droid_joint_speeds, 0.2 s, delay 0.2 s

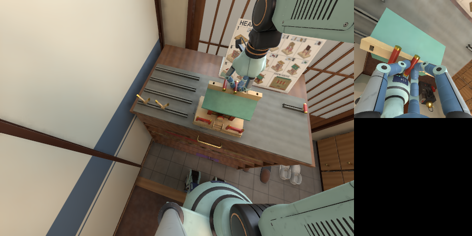R joints -17 5 105 -9 63 112, 407 99 242, 3 -9 -100, -2 -100 9, 7, tips 0 -15 146, 6 8 143, -6 8 143. Torso joints 276. Base. Camera 30 228 641, 40 12 -91, 30 -95 0

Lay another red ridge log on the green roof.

[0.00, 0.00, 0.00, 0.00, 0.00, 0.00, 0.75, 0.000, -0.015, 0.002, 0.017, 0.001, 0.006, -0.017, -0.003, 0.006, 0.000, 0.000, 0.000, 0.00]
